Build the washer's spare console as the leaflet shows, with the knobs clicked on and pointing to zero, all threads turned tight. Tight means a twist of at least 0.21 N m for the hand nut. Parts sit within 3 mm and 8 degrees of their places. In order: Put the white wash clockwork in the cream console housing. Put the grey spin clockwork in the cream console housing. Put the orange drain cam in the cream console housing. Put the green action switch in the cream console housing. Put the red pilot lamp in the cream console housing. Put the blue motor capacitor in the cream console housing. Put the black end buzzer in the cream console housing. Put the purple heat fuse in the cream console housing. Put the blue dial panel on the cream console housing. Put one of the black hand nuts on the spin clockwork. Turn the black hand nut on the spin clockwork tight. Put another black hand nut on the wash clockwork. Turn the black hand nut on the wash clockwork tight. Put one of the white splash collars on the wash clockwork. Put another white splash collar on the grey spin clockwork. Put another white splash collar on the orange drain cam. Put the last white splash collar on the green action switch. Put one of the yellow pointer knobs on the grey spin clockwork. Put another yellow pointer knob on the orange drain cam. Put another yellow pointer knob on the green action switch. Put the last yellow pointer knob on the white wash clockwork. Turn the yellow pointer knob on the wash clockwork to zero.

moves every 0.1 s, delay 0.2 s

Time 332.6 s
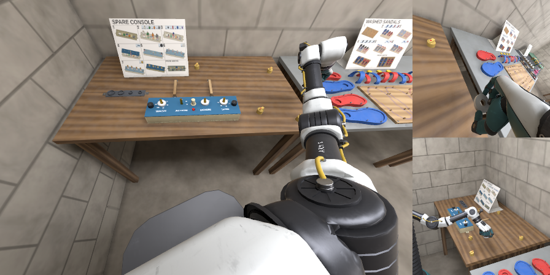C556 R632605405501600500576499565023t516520607i516573608m506544567r490541560l479540554e587579314 E475552

hold
hold
hold
hold
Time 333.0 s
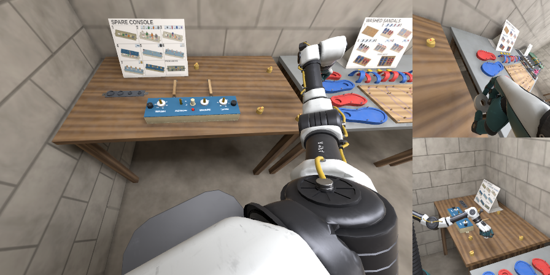C556 R631605404500600500576499565023t516520607i516573608m506544567r490541560l479540554e586579314 E475552

hold
R484498496500496500500
R468498495500492500500
R454497492500488500500
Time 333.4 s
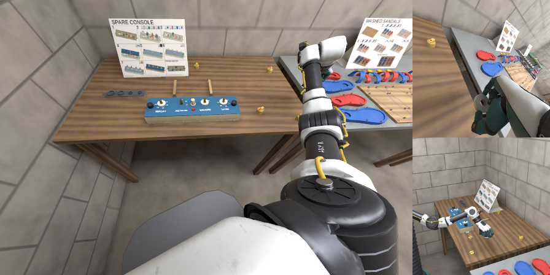C556 R630605404501600500576499565023t516520607i516573608m506544567r490541560l479540554e586579314 E475552

R447497491500486500500
R442498491500485501500
R442498492500485501500t500502499i501496499
R441498492500484501500t500503499
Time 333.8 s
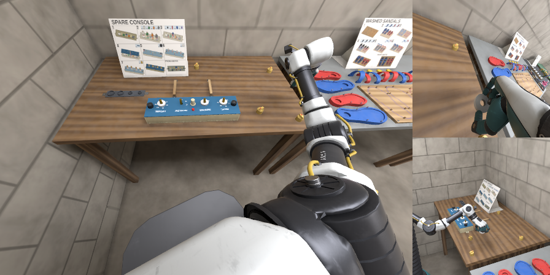C556 R611605402502600501563498578023t516520607i516573608m506544567r490541560l479540554e592584306 E475552

R441498492499484501500t500504499i501495498m500500499r500500499l500501499
R441498492499485501500m500500498r500501499
R441498493500485501500t500503499i500496499
R442498493500485500500
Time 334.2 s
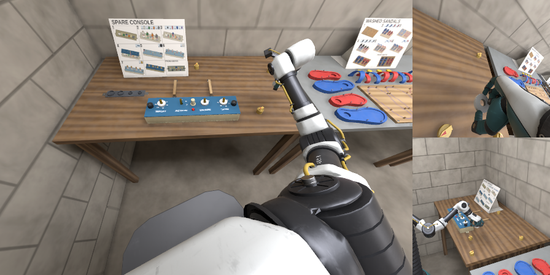C556 R587605399501600500544499590023t516520606i517573607m506544567r490542559l479541554e591590304 E475552

R443498493500485500500t500502500i500497500m500500501r500500501
R441498492500484500500r500499501l500499501
R441498492500484501500m500500502
R443498492499485501500
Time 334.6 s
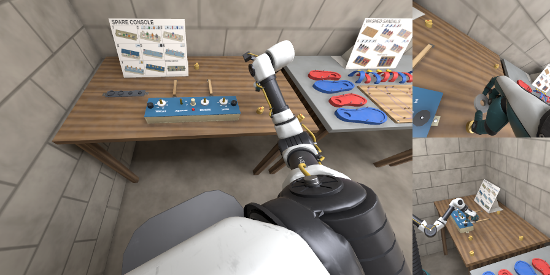C556 R563605396501600501524499597023t516520607i516573608m506544566r490542559l479541553e578599307 E475552

R443498493499485500500
R442498493500485500500
R442498492500485500500
R442498492500485500500
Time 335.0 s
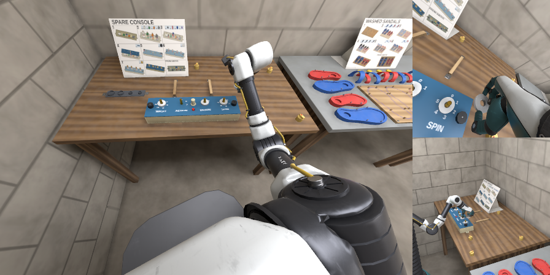C556 R539605394500600500501500600023t516520607i516573608m506544568r490541560l478540554e559607310 E475552

R443498492500485500500
R442499492500484501500
R442499492500485500500
R443498493500485500500
